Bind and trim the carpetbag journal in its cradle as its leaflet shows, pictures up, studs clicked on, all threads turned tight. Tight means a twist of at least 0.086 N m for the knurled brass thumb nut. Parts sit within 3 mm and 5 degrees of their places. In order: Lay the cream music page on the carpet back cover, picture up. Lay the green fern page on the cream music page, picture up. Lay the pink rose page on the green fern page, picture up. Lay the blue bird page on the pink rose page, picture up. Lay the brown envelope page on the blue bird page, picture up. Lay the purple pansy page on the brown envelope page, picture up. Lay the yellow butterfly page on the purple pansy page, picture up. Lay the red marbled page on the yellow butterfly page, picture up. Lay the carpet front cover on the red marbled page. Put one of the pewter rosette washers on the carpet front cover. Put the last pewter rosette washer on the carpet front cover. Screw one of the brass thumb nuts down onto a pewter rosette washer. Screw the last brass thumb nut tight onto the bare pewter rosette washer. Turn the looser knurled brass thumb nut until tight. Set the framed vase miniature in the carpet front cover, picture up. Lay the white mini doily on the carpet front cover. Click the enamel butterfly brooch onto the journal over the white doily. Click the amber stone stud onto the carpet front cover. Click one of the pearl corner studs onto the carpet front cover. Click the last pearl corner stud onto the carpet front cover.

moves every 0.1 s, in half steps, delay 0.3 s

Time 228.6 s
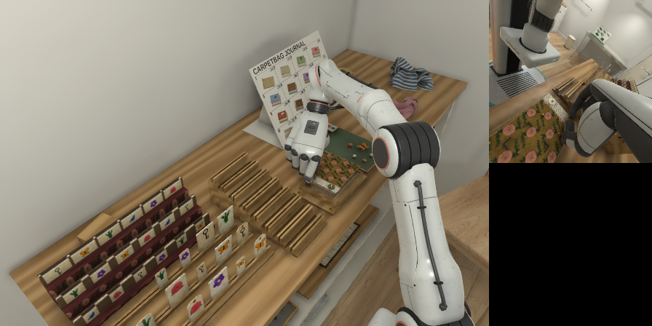C540 R545690460500600500457500410000t525551654i526582656m509564589r486560580l469559572e572612392

R498496498500476500500t500498499i500502499
R500494496500456500500t500498499i500502499
R500496496500438500500t500496500i499504500
R498498496500428498500m500499502r500500502l500499502
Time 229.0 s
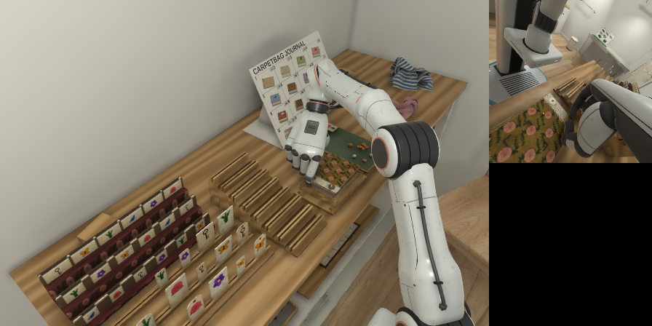C540 R545690460500600500462500407003t525550654i526584657m509564589r486560580l469559572e572612392

R497500494500422498500t500498501m500499508r500499502l500500504
R499500494498410498500m500497511r500498508l501497507
R503500494498400496500m500498510r500498506l501499504
R503500494500398496500m500500503l501498506
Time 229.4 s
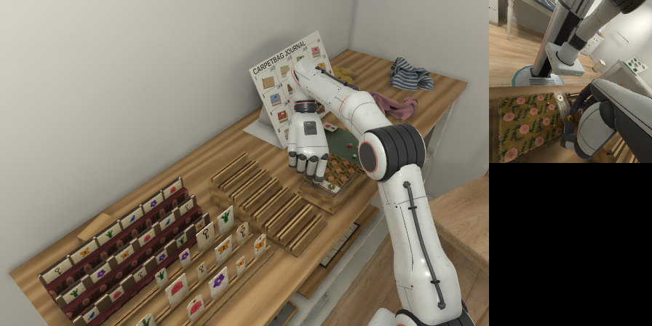C540 R545689460499600501510501400008t525546654i525587657m509563590r486560581l469559573e566614393

R503498494500398496500m500500503r500500503l501498504
R503498494500396498500m499500503r500500503l501498504
R503498494502398498500m499500503r500500503l500500502
R502496496502398498500m500501503r500500503l500500502
